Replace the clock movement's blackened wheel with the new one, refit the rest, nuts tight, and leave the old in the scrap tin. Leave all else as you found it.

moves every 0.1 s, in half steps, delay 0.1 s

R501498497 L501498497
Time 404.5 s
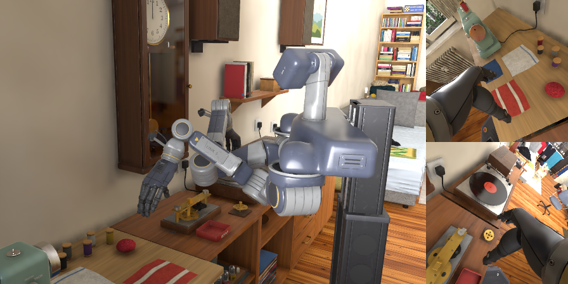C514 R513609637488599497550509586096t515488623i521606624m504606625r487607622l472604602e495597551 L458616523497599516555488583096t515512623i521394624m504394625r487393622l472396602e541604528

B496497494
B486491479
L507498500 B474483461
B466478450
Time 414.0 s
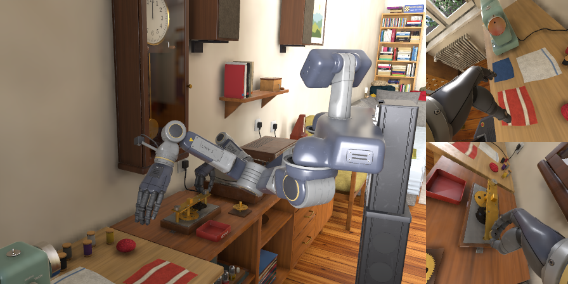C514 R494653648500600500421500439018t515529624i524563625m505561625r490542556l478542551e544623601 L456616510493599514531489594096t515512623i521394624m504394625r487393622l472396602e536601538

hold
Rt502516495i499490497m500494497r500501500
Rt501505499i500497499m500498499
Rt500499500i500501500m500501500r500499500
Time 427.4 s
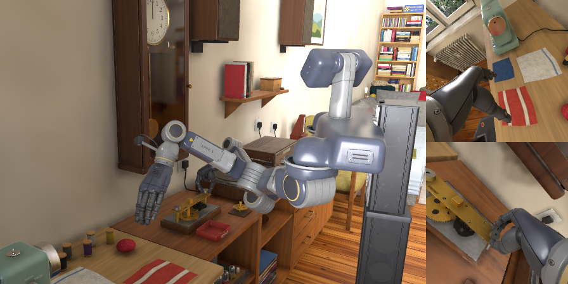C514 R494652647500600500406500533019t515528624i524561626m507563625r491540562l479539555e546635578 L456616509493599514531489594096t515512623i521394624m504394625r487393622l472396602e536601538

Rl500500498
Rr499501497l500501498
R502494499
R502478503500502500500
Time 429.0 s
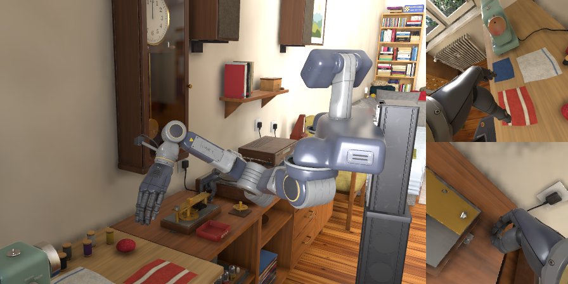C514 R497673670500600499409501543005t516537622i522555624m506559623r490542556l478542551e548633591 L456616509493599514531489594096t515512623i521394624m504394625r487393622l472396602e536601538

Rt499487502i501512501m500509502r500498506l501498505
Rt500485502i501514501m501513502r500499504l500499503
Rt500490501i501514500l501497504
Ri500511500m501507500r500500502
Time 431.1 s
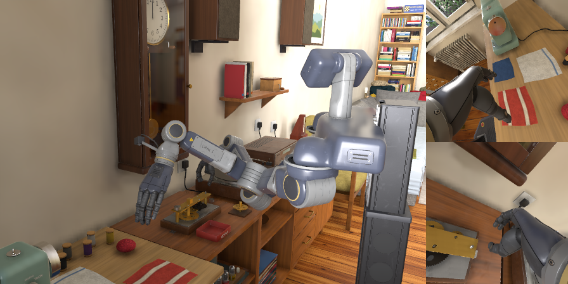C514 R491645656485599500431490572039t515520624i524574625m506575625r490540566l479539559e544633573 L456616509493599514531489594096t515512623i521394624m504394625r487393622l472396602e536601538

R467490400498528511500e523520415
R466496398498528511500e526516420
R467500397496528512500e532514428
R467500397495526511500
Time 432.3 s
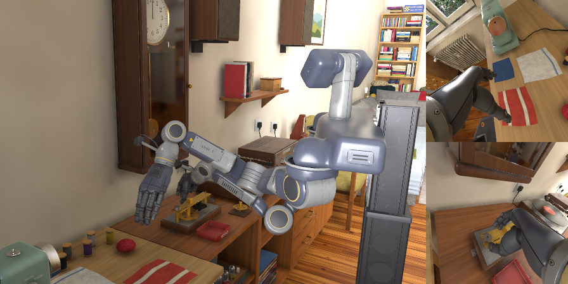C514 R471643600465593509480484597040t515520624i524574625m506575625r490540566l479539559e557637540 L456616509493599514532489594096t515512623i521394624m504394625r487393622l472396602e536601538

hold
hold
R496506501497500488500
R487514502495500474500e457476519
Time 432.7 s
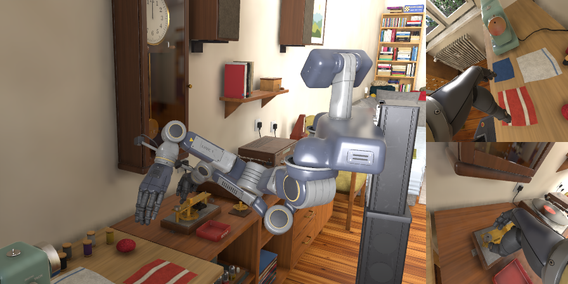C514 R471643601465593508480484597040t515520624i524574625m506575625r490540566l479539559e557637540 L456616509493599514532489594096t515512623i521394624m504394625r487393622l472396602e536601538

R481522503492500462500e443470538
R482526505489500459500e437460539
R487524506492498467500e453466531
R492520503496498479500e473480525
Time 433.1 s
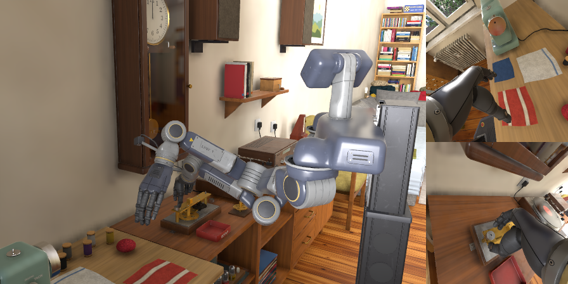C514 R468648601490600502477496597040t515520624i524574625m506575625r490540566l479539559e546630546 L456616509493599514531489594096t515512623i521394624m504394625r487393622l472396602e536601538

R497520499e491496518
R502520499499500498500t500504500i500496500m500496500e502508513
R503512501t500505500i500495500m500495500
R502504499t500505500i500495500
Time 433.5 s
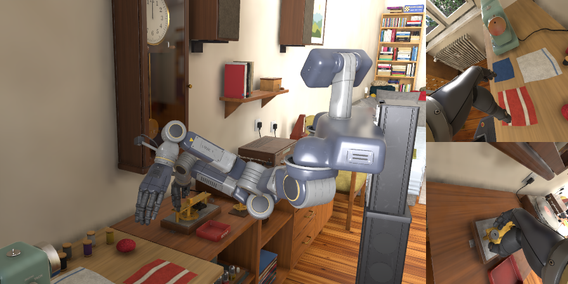C514 R468653602500600500477500597036t515521624i524572625m506573625r490540566l479539559e544629551 L456616509493599514532489594096t515512623i521394624m504394625r487393622l472396602e536601538

Rt500504500i500495500m500495500
Rt500504500i500495500m500495500
Ri500495500m500495500
Rt500504500i500495500m500495500
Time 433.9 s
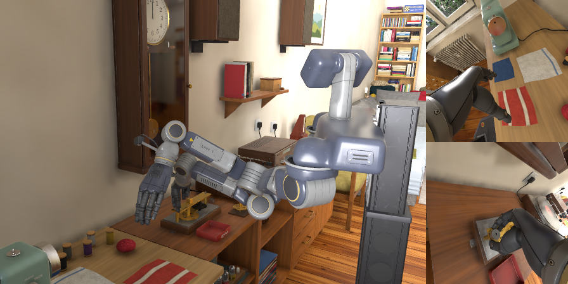C514 R467654602500600500476500597026t515526624i524567625m506567625r490540566l479539559e544629551 L456616509493599514532489594096t515512623i521394624m504394625r487393622l472396602e536601538

Rt500504500i500495500m500495500
Rt500499500i500499500m500499500
Rt501508498i499496498m500497498r500500499l500501500
Rt501517495i499492497m499493496r500500497l501501498
Rt502523492i498489496m499490495
Rr500500497l501501497
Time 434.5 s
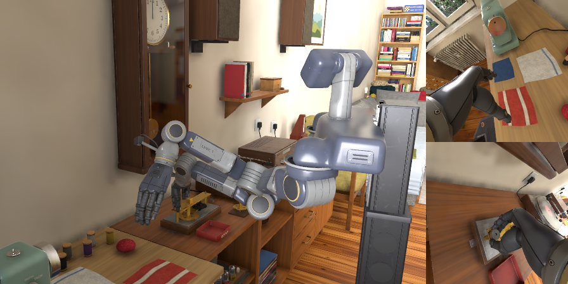C514 R467654602500600500476500597019t515529624i524563625m506564625r490540565l479539559e544629551 L456616509493599514532489594096t515512623i521394624m504394625r487393622l472396602e536601538

Ri498488496m500490496r500500497
Rt501517495i499490497m500491497r500500497l500500498
Rt500513496i499491498m500493498r500500497l500500498
Rr500500497l500500498
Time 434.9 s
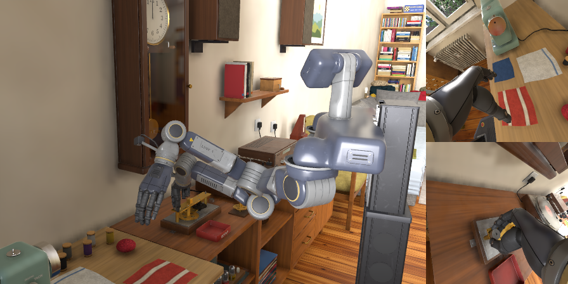C514 R467654601500600500476500597018t516530624i524563625m506564625r490540561l479540555e544630551 L456616509493599514532489594096t515512623i521394624m504394625r487393622l472396602e536601538

R502498499500494500500l500501498
R502498499500456500500t501514496r500501498l500501498
R502498499500416500500
R502498499498398501500t501516495m500493497r499501498l500501498
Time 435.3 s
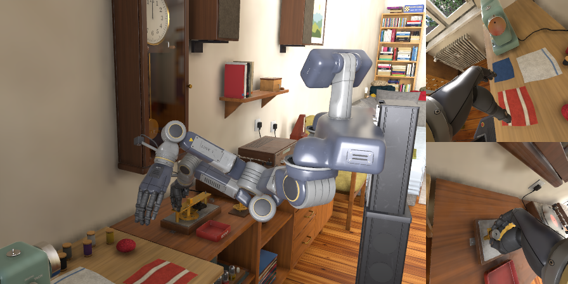C514 R467654602501600500446501584019t515529624i524563626m506563625r491541558l479541553e548634552 L456616509493599514532489594096t515512623i521394624m504394625r487393622l472396602e536601538

R502498499498396501500t501517495m500492497
R502498499501396502500t501519494i498490496m500491496r499501499
R502498499501394502500t501522493i498489496m500490496r500502499
R502498499500394500500
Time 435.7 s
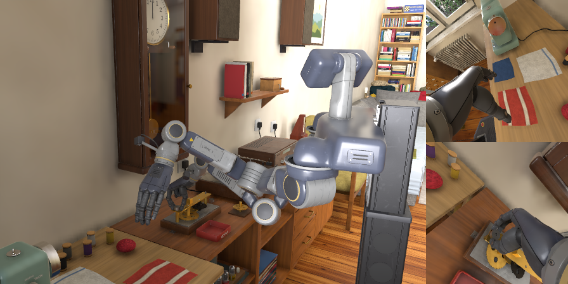C514 R467654602500600500405500530018t515529624i523562625m506563625r490541556l478542551e550638557 L456616509493599514532489594096t515512623i521394624m504394625r487393622l472396602e536601538

R502498499500394500500
R502498499498394501500e455458562
R502498499498402501500
R502498499498440501500
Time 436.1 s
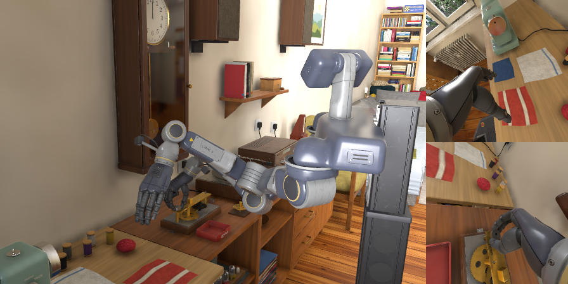C514 R467654602500600500412500453018t516529624i523562625m507563625r490543556l478542551e544633570 L456616509493599514532489594096t515512623i521394624m504394625r487393622l472396602e536601538

hold
hold
hold
Rt500511497i499495498m500495498
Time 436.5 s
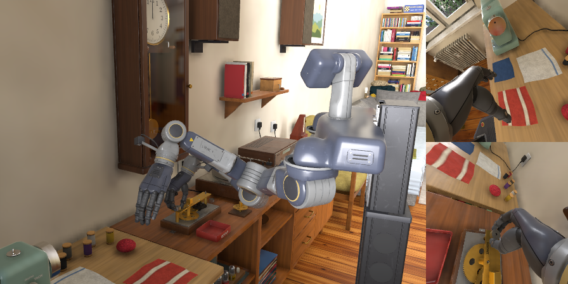C514 R468654602500600500421499439019t515529624i523563625m507563625r490543556l478542551e541629575 L456616509493599514532489594096t515512623i521394624m504394625r487393622l472396602e536601538

Rt500499500i500500501m500499500
R501498497500498500500t500498500i500502500m500501500
Rt500497500i500503500m500503500
R502498499t500497500i500504500m500504500
Rt500493500i500508500m500508500r500499502l500499501
Rt500491500i500510500m500510500r500497503l500499503
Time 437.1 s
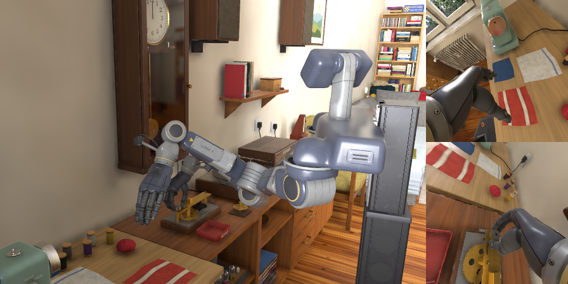C514 R467653602500600499421499438025t515526624i524566625m507566625r490543556l478542551e540629575 L456616509493599514532489594096t515512623i521394624m504394625r487393622l472396602e536601538

Rt500493500r500498506l500499503
Ri500505500r500499504l501499506
Rr500500503l501499505
Rr500500502
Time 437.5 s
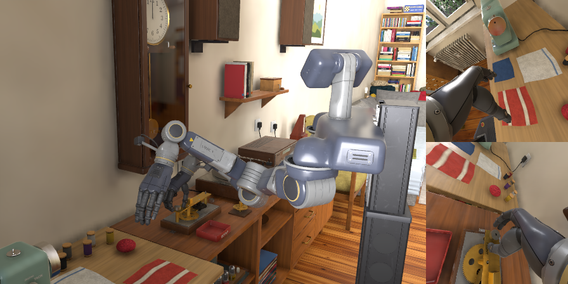C514 R467653602500600499421499438043t515518624i524575625m507576625r490540561l478540555e540629575 L456616509493599514532489594096t515512623i521394624m504394625r487393622l472396602e536601538

Rr500500502l500499502
R494500492r500500502
R481500482r500500502
R473500484502502499500r500500502l500500501
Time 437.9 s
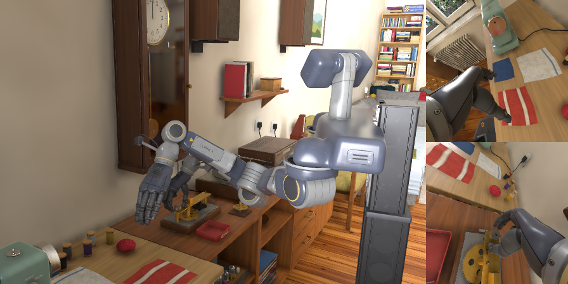C514 R467654601500600499421499438044t515517624i524576625m507576625r490540564l479539559e540629575 L456616509493599514532489594096t515512623i521394624m504394625r487393622l472396602e536601538

R476498497502504499500r500500502
R477498501500506500500t499506500
R474498498499506503500t498509500
R478498488499506503500t499511499
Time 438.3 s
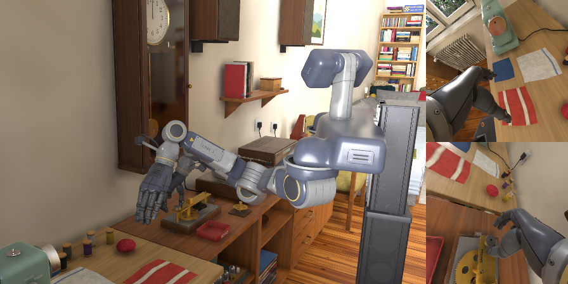C514 R462654600501600500420501440051t516510625i524576625m507576625r490540566l478539560e538626576 L456616510493599514532489594096t515512623i521394624m504394625r487393622l472396602e536601538

R484498479500506500500t500513499
R494498473500504500500t503512499
R504498471498506501500t506510500
R514498474500506500500t508506500
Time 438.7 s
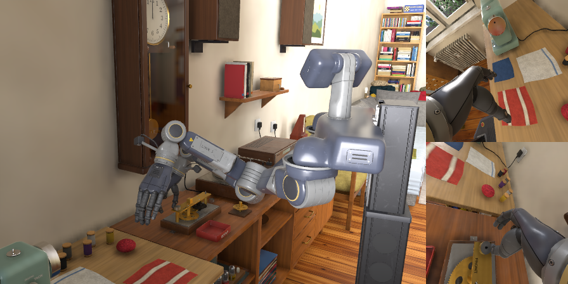C514 R457653597500600500417500444040t509521623i524576625m507576625r490540566l478539560e538626573 L456616510493599514531489594096t515512623i521394624m504394625r487393622l472396602e536601538

R522500483500506500500t508501501
R524500493500506500500t507496501
R525502505500508500500t504493501
R521500513499506498500t502491501
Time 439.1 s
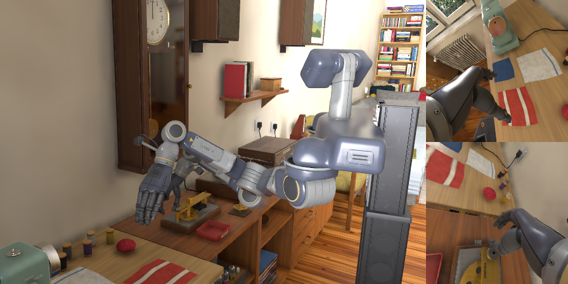C514 R461653594500600500415500447034t517527623i524576625m507576625r490540566l478539560e540629571 L456616509493599514531489594096t515512623i521394624m504394625r487393622l472396602e536601538

R514502522499506498500t499489501
R506500527500506500500t497488501
R497500528500506500500t493489501
R488500525501506502500t490491501
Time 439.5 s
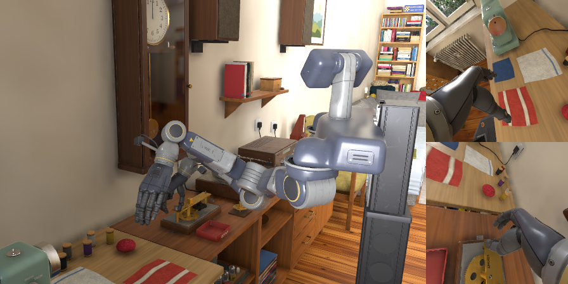C514 R463653598501600500413501452042t525519624i524576625m507576625r490540566l478539560e541630572 L456616509493599514531489594096t515512623i521394624m504394625r487393622l472396602e536601538

R479498519501506502500
R474498505501506502500t488503500
R475496495501506502500t491507499
R482496483t495510499
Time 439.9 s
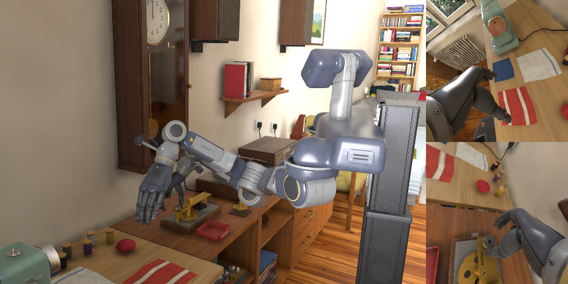C514 R460654602501600500410501456054t515507625i524576625m507576625r490540566l478539560e540628573 L456616510493599514532489594096t515512623i521394624m504394625r487393622l472396602e536601538

R489496476498504501500t500511499
R498496475498506501500t504509500
R509496474500506500500t507508500
R519498478500506500500t510505501
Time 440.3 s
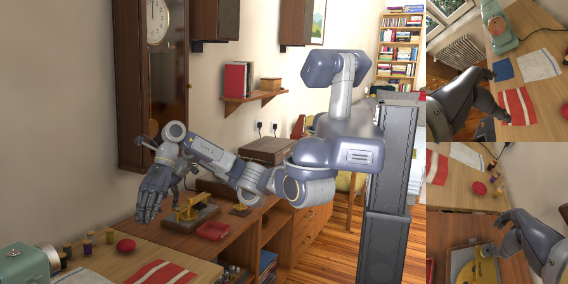C514 R457653599500600500409500459044t505516623i524576625m507576625r490540566l478539560e539628572 L456616510493599514532489594096t515512623i521394624m504394625r487393622l472396602e536601538

R524500486500506500500t512500501e511514481
R527502497499508498500t512494502
R526504509499508498500t509490502
R521504520500506500500t505488502
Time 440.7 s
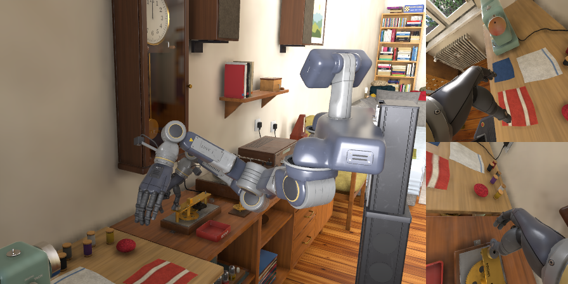C514 R460653595500600500407500463032t516528623i524576625m507576625r490540566l478539560e541630568 L456616509493599514531489594096t515512623i521394624m504394625r487393622l472396602e536601538

R512504526500506500500t501486502
R502502528500506500500t496487501
R492500527500506500500t493490501
R483498521500506500500t491495500
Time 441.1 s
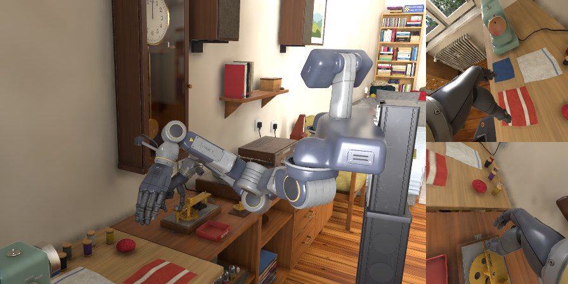C514 R463653599500600499406500467045t526516625i524576625m507576625r490540566l478539560e542631569 L456616509493599514532489594096t515512623i521394624m504394625r487393622l472396602e536601538

R477498513501506502500t490501500
R477498501501506502500t489507499
R478496488501506502500t491512499
R484496479501506502500t496515499
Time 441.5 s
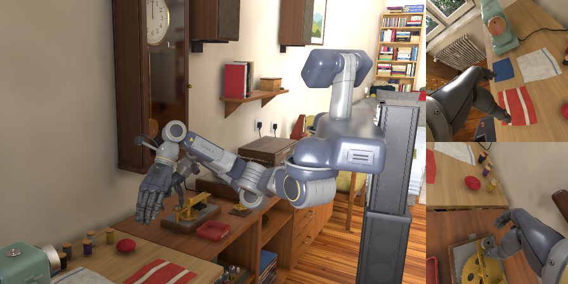C514 R459654603501600500404500472057t515504624i524576625m507576625r490540566l478539560e540629571 L456616510493599514532489594096t515512623i521394624m504394625r487393622l472396602e536601538

R492496474500504500500t501515500
R503496472500506500500t507514500
R513496472500506500500t511511501
R522500478500506500500t514504501
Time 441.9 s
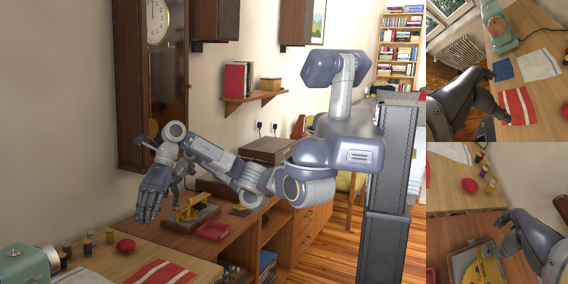C514 R457653600500600500403500476041t503520623i524576625m507576625r490540566l478539560e540629568 L456616510493599514532489594096t515512623i521394624m504394625r487393622l472396602e536601538

R526502492500506500500t513497502
R527502504499506498500t509492502
R523502516499506498500t505489502
R515502519500506500500t501487502
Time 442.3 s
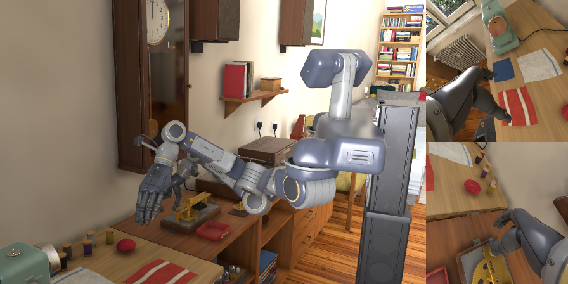C514 R461653597500600500402500480032t519529623i524576625m507576625r490540566l478539560e543632566 L456616509493599514531489594096t515512623i521394624m504394625r487393622l472396602e536601538

R509502513t496487501
Rt494488501
Rt492492500
Rt491495500
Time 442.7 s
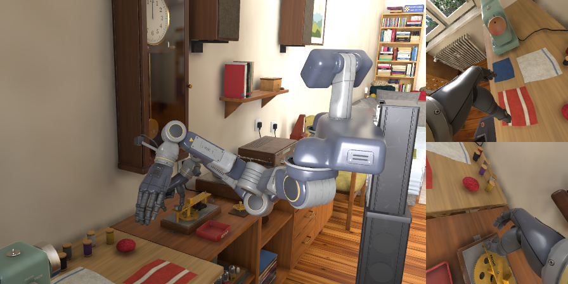C514 R463653599500600500402500482044t523516625i524576625m507576625r490540566l478539560e544633566 L456616509493599514531489594096t515512623i521394624m504394625r487393622l472396602e536601538

R500498507t491498500
R499498517500504500500t491501499
R494498523500506500500t492503499
R486498522501506502500t493506499
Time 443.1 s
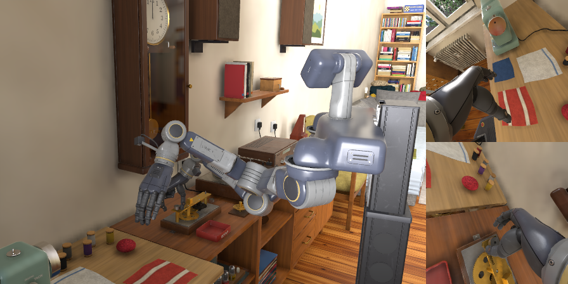C514 R463653600501600500401501484051t517510625i524576625m507576625r490540566l478539560e544633567 L456616509493599514532489594096t515512623i521394624m504394625r487393622l472396602e536601538

R480496513501506502500t495508499
R478496503t498510500
R478498493500504500500t502509500
R484498484500506500500t504507500
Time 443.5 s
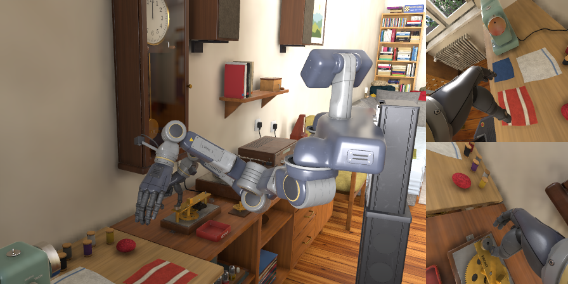C514 R459653604500600500401500488047t508514624i524576625m507576625r490540566l478539560e542631569 L456616510493599514532489594096t515512623i521394624m504394625r487393622l472396602e536601538

R492496477501506502500t506506500
R502498474500506500500t507503501
R512500475500506500500t509500501
R520500479500506500500t510496501
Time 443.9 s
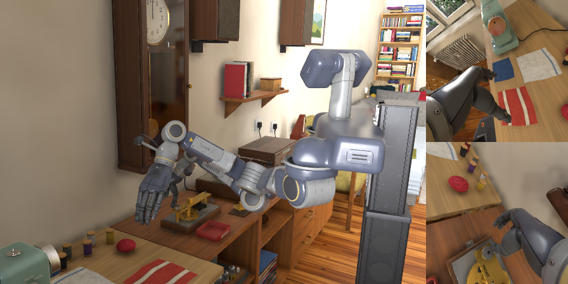C514 R456653601500600500400500492036t508524623i524576625m507576625r490540566l478539560e541630567 L456616510493599514532489594096t515512623i521394624m504394625r487393622l472396602e536601538

R524502489500506500500t509492501e512512482
R527502501500506500500t506489502
R527502511499508498500t502488502
R521502520499508498500t498488501
